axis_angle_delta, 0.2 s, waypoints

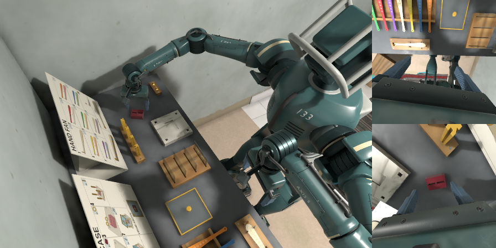R 559 -399 851, 0 0 -100, 93 -36 0, 80. L 308 172 1070, 0 0 -100, 0 -100 0, 110. Base. Camera 622 386 1768, -22 -55 -81, -95 32 4

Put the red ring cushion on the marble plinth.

right position: 0.4 -0.3 -1.8; rotation: -0.70 -0.34 -0.63 0.4
left position: 0.0 0.0 0.0
